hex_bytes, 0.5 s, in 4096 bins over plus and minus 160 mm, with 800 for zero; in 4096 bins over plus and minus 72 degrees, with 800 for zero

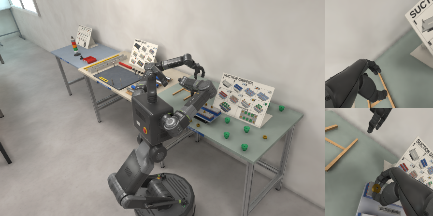R 155 1113 1760, 1 100 0, 86 0 51, 22, tips 17 27 125, 24 66 126, 5 63 126, -10 42 56, -22 42 51. L 204 1023 1947, 1 100 0, -80 0 -60, 53, tips 15 -13 124, 23 -81 125, 7 -81 125, -10 -40 66, -21 -39 59. Base. Camera 2066, -6 55 83, 99 11 0

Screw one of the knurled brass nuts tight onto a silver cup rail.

8088067CD8077F76839847F777F7F87FA85A7FD7FC8718008047E18527FB7F38277FC7FD80380080080071E800800800800800800800800800800800800800800800800800800
